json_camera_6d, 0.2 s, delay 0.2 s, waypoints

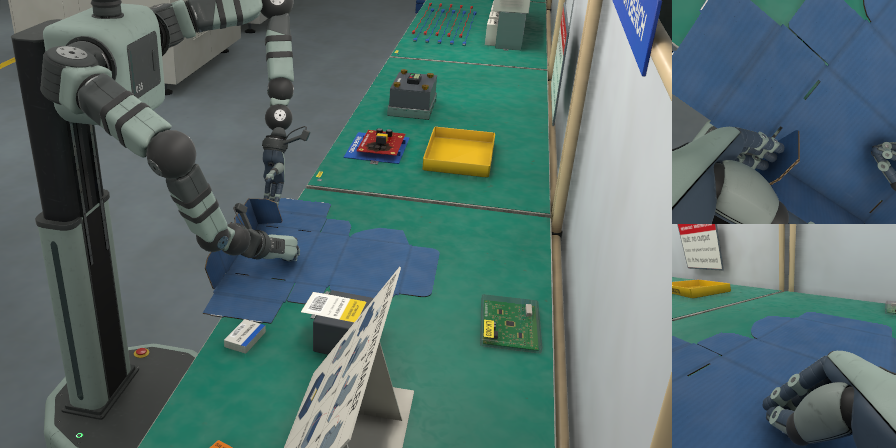R -119 62 1824, 3 23 97, 100 0 -3, 0, tips 11 37 102, 19 42 106, 3 42 105, -9 36 98. L -164 -76 1910, -20 74 -65, -6 -67 -74, 81, tips 12 10 103, 18 -89 104, 3 -91 105, -10 -90 102. Base. Camera 940, 2 -88 -47
{"right": {"position": [-0.119, 0.062, 1.824], "rotation": [0.005, -0.973, 0.233, 1.000, -0.001, -0.026], "gripper": 0.000, "thumb": [0.011, 0.037, 0.102], "index": [0.019, 0.042, 0.106], "middle": [0.003, 0.042, 0.105], "ring": [-0.009, 0.036, 0.098]}, "left": {"position": [-0.164, -0.076, 1.910], "rotation": [0.978, 0.112, -0.177, -0.057, -0.668, -0.742], "gripper": 0.081, "thumb": [0.012, 0.010, 0.103], "index": [0.018, -0.089, 0.104], "middle": [0.003, -0.091, 0.105], "ring": [-0.010, -0.090, 0.102]}, "base": [0.000, 0.000, 0.000]}

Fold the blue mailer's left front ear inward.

{"right": {"position": [-0.126, 0.075, 1.828], "rotation": [0.017, -0.971, 0.240, 1.000, 0.014, -0.016], "gripper": 0.000, "thumb": [0.011, 0.036, 0.102], "index": [0.019, 0.040, 0.105], "middle": [0.004, 0.040, 0.105], "ring": [-0.010, 0.042, 0.102]}, "left": {"position": [-0.184, -0.056, 1.880], "rotation": [0.982, 0.103, -0.156, -0.048, -0.668, -0.743], "gripper": 0.081, "thumb": [0.012, 0.010, 0.104], "index": [0.018, -0.089, 0.105], "middle": [0.003, -0.090, 0.105], "ring": [-0.010, -0.089, 0.103]}, "base": [0.000, 0.000, -0.001]}
